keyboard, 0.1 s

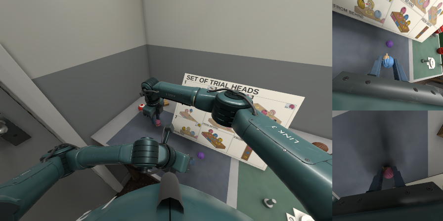R -56 436 419, 4 100 4, 54 -5 84, 28. L 80 411 190, 62 74 26, 71 -40 -58, 31. Base. Camera 473, 0 66 75, 100 0 0

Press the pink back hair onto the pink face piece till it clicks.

R> d1 f1 x4 L> x3
